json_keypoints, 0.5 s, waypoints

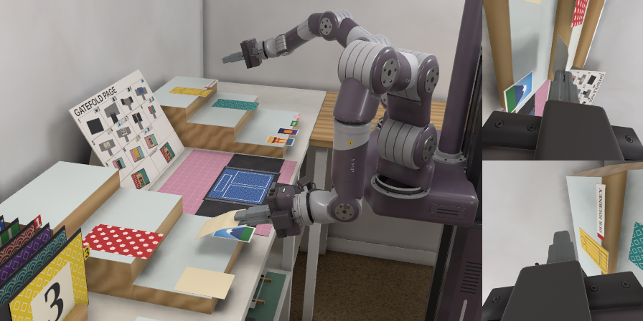R 672 -547 234, 95 0 -31, -31 1 -95, 0. L 388 370 127, 95 0 -30, 30 0 95, 0. Base. Camera 161 1339 713, 21 -89 -41, -97 -24 2
{"right": {"points": [557.7, -547.0, 271.1, 674.9, -547.2, 243.4, 668.7, -547.0, 224.4]}, "left": {"points": [273.6, 369.9, 163.7, 391.1, 370.3, 137.1, 384.9, 370.3, 117.7]}, "base": [0.0, 0.0, 0.000]}

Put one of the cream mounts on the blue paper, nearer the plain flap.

{"right": {"points": [558.4, -548.0, 270.4, 675.6, -548.1, 242.6, 669.4, -547.9, 223.6]}, "left": {"points": [379.3, 207.2, 209.0, 487.5, 208.7, 156.3, 477.3, 208.7, 139.1]}, "base": [0.1, 0.0, 0.000]}
